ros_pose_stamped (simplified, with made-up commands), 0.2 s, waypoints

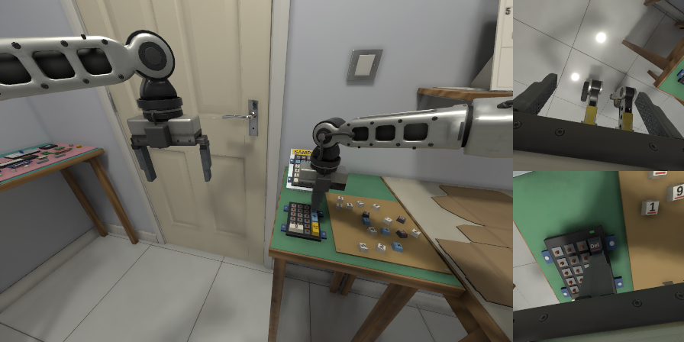R 510 -168 36, 0 0 -100, -24 -97 0, 0. L 447 164 172, 0 0 -100, 0 -100 0, 110. Base. Camera 131 0 355, 88 0 -48, 0 -100 0
right_pose: {position: {x: 0.5095, y: -0.1683, z: 0.0360}, orientation: {x: 0.993, y: -0.121, z: -0.001, w: 0.001}}
right_gripper: {position: 0.0000}
left_pose: {position: {x: 0.4474, y: 0.1639, z: 0.1722}, orientation: {x: 1.000, y: 0.000, z: 0.000, w: 0.001}}
left_gripper: {position: 0.1100}
base: {forward: 0.0000, left: 0.0000, turn_left: 0.000}

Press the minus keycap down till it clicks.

right_pose: {position: {x: 0.5095, y: -0.1683, z: 0.0280}, orientation: {x: 0.994, y: -0.113, z: -0.001, w: 0.000}}
right_gripper: {position: 0.0004}
left_pose: {position: {x: 0.4471, y: 0.1646, z: 0.1724}, orientation: {x: 1.000, y: 0.000, z: 0.000, w: 0.001}}
base: {forward: -0.0003, left: 0.0000, turn_left: 0.000}
